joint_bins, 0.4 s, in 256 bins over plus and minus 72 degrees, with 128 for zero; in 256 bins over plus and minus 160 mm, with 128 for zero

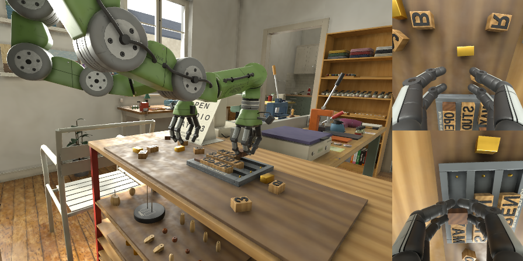R joints -6 31 28 41 136 124 -43, 634 -136 63, 0 0 -100, -99 -10 0, 3, tips 18 -11 142, 18 7 141, -18 25 146, -18 -25 147. L joints -15 -7 70 42 132 132 -27, 517 78 76, 0 0 -100, 99 10 0, 43, tips 19 29 147, 18 -30 147, -18 -29 146, -18 29 147. Torso joints 713. Base. Camera 42 -614 285, 60 78 -20, 80 -60 3

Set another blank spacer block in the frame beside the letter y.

128 128 127 128 129 127 128 5 128 128 128 128 128 128 128 128 128 128 128 128 128 128 128 128 128 128 128 86 128 128 128 128 128 128 128 128 128 128 128 128 128 128 128 128
